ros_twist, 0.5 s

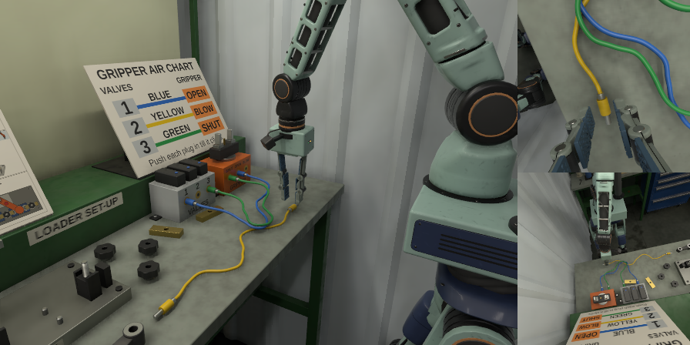R 415 -53 53, 0 -11 -99, 100 -1 0, 28. Camera 29 751 443, 49 -80 -35, -85 -52 1

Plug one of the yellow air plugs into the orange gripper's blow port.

twist: {linear: {x: 0.000, y: -0.003, z: -0.054}, angular: {x: 0.00, y: 0.00, z: 0.00}}
gripper: {position: 0.028}
